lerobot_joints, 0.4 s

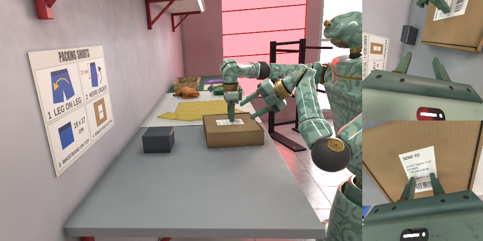R joints 113 18 -84 78 -129 121 14, 609 -77 84, 1 0 -100, 9 -100 0, 37. L joints 81 33 -47 136 80 -123 20, 559 102 165, 79 -26 -55, -58 -5 -81, 54. Torso joints 147. Base. Camera 690 1085 435, 12 -95 -29, -99 -10 -7
{"right_j1.pos": 113.4, "right_j2.pos": 18.1, "right_j3.pos": -83.9, "right_j4.pos": 77.9, "right_j5.pos": -129.1, "right_j6.pos": 120.9, "right_j7.pos": 13.8, "right_grip.pos": 34, "left_j1.pos": 81.3, "left_j2.pos": 33.0, "left_j3.pos": -46.7, "left_j4.pos": 136.5, "left_j5.pos": 80.0, "left_j6.pos": -123.3, "left_j7.pos": 20.3, "left_grip.pos": 49, "t1.pos": 147.1, "forward.pos": 0.0, "left.pos": 0.0, "turn_left.pos": 0.0}

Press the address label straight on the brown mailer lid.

{"right_j1.pos": 112.1, "right_j2.pos": 18.4, "right_j3.pos": -84.0, "right_j4.pos": 78.5, "right_j5.pos": -129.4, "right_j6.pos": 119.8, "right_j7.pos": 14.7, "right_grip.pos": 34, "left_j1.pos": 81.2, "left_j2.pos": 33.0, "left_j3.pos": -46.7, "left_j4.pos": 136.4, "left_j5.pos": 79.9, "left_j6.pos": -123.2, "left_j7.pos": 20.2, "left_grip.pos": 49, "t1.pos": 147.1, "forward.pos": 0.0, "left.pos": 0.1, "turn_left.pos": 0.0}
